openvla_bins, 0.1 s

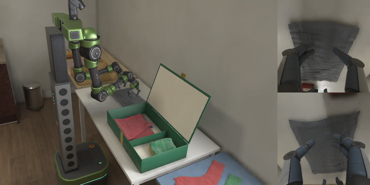R -44 31 2276, -4 88 47, -87 20 -45, 46, tips 0 -32 145, 12 31 146, -12 31 146. L -172 -64 2447, -5 88 47, 83 -22 50, 46, tips 0 32 145, 12 -31 146, -12 -31 147. Base. Camera 1185, 5 -88 -47

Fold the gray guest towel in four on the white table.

127 135 132 128 127 128 92 128 128 128 128 128 128 128 128 128 127 135 132 128 128 128 94 128 128 128 128 128 128 128 128 128 128 128 128
